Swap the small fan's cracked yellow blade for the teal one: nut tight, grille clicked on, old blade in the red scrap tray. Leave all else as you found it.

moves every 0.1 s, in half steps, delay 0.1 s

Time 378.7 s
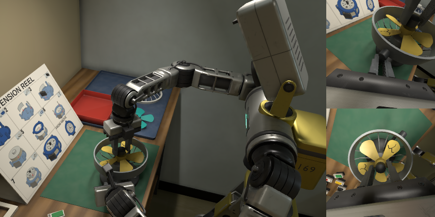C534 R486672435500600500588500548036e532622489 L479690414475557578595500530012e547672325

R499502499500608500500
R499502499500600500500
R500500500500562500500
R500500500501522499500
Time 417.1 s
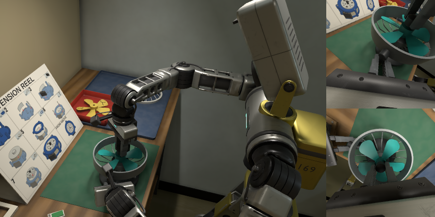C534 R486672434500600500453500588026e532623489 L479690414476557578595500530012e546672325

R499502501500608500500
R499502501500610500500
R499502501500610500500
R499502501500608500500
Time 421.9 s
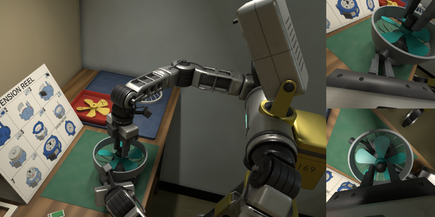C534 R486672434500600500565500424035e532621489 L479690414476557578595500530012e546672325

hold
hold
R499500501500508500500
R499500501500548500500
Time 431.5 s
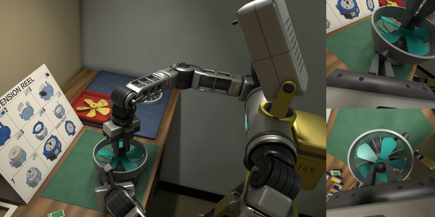C534 R485672435500600500576500564026e532624489 L479690414475557578595500530012e546672325

R500502500500610500500
R500502500500608500500e498508496
R500502500500600500500
R500502500500562500500
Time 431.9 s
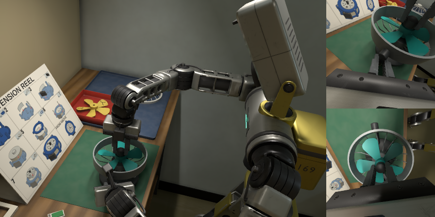C534 R486672435500600500597500477026e532624489 L479690414475557578595500530012e546672325

R500502500500522500500
hold
hold
R499502499499454499510
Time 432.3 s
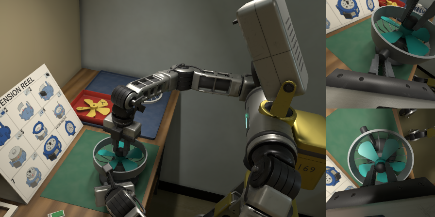C534 R486672435500600500591500460026e532625489 L479690414475557578595500530012e547672325

R499502499499410499500
R499500501500394500500
R499498501500394500500
R500500500500394500500
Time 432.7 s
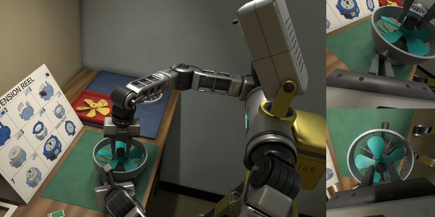C534 R486673435500600500599500513036e532624489 L479690414475557578595500530012e547672325

R499500499500394500500
R500500500500394500500
R500500500499394501500
R499500501499394501500
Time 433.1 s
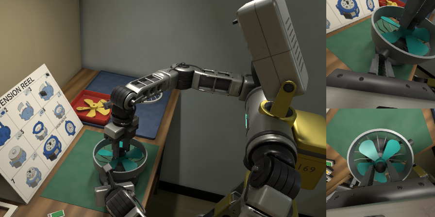C534 R486673434500600500551500586036e532624489 L479690414475557578595500530012e546672325

R500500500500394500500
R500500500500394500500
R499500499500394500500
R500500500500394500500
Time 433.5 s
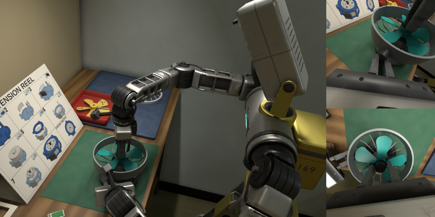C534 R486672435500600500472500596036e532623489 L479690414475557578595500530012e546672325

R500500500500392500500
R499500501500394500500
R499502499500394500500
R499502499500394500500
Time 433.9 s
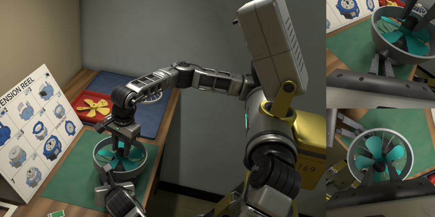C534 R486672435500600500411500546036e532622489 L479690414475557578595500530012e546672325

R500500500500394500500
R500500500500394500500
R500500500500394500500
R500500500499394499500
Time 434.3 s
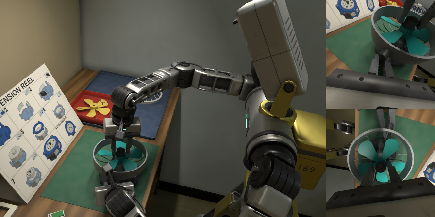C534 R486673434500600500406500467036e532622489 L479690414475557578595500530012e546672325

R499500501499394499500
R499500501500394500500
R500500500501394501500
R500500500500394500500
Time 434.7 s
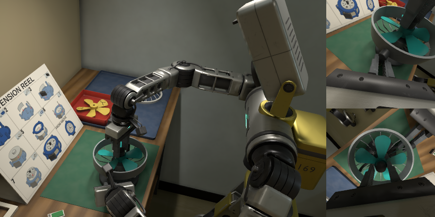C534 R486672435500600500459500409036e532622489 L479690414475557578595500530012e547672325

R500502500500394500500
R500502500500394500500
R500500500500400500500
R497500500500438500500
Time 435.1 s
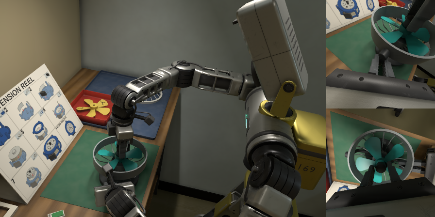C534 R486673435500600500538500407036e532622489 L479690414475557578595500530012e546672325

hold
R500500500
R500500500500500500464
hold
